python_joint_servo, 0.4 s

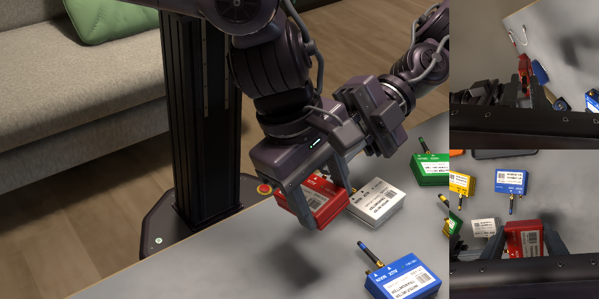R joints 101 60 -102 108 -64 6 134, 514 -204 131, 22 29 -93, 12 -95 -27, 54. L joints 59 35 -85 104 -14 7 -65, 453 -147 128, 12 -95 -27, 51 30 -80, 17. Torso joints 687. Camera 809 -541 570, -64 42 -64, 55 84 0
right.servo_j([1.763, 1.054, -1.782, 1.891, -1.119, 0.103, 2.346])
right.gripper.move(0.054)
left.servo_j([1.022, 0.603, -1.484, 1.807, -0.253, 0.115, -1.135])
left.gripper.move(0.017)
torso.move(0.687)

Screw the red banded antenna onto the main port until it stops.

right.servo_j([1.760, 1.054, -1.784, 1.890, -1.116, 0.101, 2.345])
right.gripper.move(0.045)
left.servo_j([0.873, 0.580, -1.300, 1.796, -0.386, 0.095, -0.334])
torso.move(0.689)
